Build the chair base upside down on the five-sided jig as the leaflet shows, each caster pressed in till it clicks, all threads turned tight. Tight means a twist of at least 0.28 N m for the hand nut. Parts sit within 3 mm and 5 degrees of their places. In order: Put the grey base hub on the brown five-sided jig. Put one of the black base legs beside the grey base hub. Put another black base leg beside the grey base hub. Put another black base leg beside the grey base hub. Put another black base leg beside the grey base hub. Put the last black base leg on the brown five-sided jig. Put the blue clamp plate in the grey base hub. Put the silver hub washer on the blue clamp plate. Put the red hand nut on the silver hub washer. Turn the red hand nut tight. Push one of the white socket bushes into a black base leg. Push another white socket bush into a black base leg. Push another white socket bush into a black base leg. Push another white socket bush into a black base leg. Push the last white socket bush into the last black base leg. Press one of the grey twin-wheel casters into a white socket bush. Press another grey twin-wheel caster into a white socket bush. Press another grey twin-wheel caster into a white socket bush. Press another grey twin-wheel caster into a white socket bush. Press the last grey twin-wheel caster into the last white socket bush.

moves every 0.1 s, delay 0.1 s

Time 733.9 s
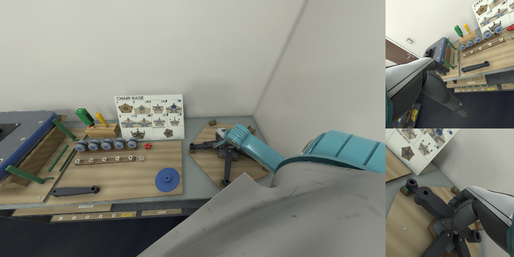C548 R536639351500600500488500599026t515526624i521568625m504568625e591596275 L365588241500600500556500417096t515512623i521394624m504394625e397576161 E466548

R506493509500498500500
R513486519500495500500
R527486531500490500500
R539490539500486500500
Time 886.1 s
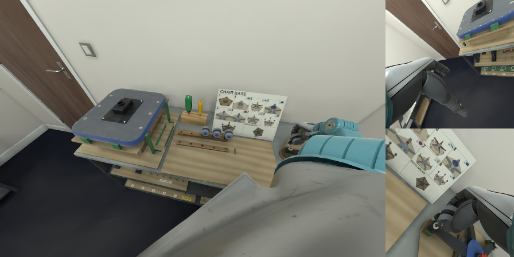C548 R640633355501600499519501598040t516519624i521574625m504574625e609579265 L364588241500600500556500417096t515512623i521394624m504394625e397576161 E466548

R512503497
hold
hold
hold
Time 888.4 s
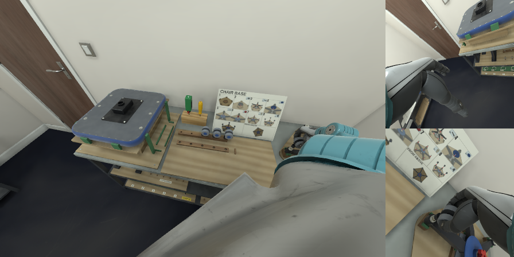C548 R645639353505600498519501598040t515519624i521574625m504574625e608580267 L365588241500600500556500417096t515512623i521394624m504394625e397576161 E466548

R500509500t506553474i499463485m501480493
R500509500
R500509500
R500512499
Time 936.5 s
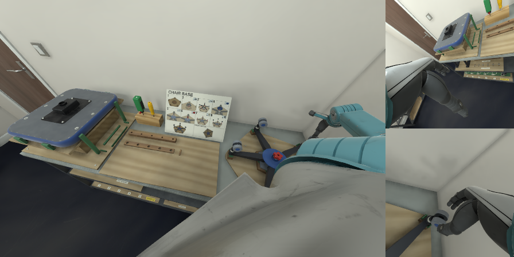C548 R663624359502600496578501563056t515511624i521582626m504582625e617561279 L365588241500600500556500417096t515512623i521394624m504394625e397576161 E466548

R449474489e494519476
R447479489
R453485491
R463490493
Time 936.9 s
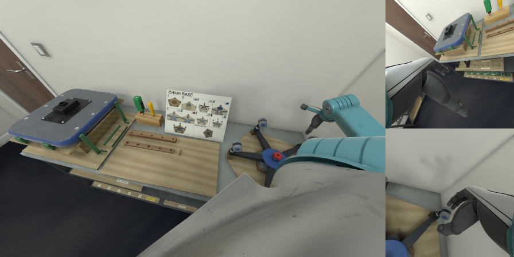C548 R643613355503600496578500563056t515511624i521582626m504582625e616568268 L364588241500600500556500417096t515512623i521394624m504394625e397576161 E466548

R476496496
R489499499500500501500
hold
hold
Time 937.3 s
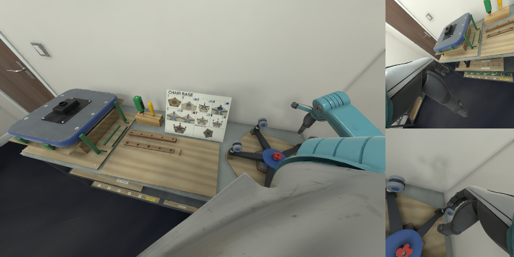C548 R633610353503600496578500563056t515511624i521582626m504582625e615569266 L365588241500600500556500417096t515512623i521394624m504394625e397576161 E466548

R500500500
hold
hold
hold
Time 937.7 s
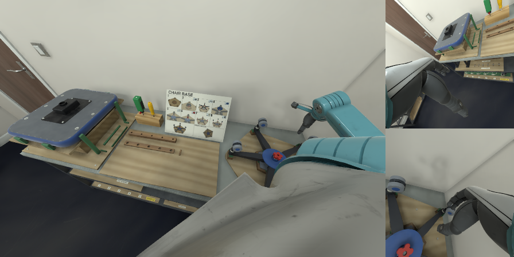C548 R632610353502600496578501562056t515511624i521582626m504582625e615569266 L364588241500600500556500417096t515512623i521394624m504394625e397576161 E466548

hold
hold
hold
hold
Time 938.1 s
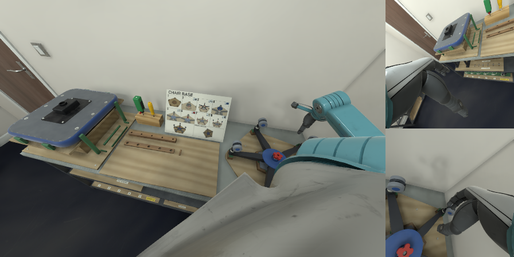C548 R632610353502600496578501562056t515511624i521582626m504582625e615569266 L364588241500600500556500417096t515512623i521394624m504394625e397576161 E466548

done
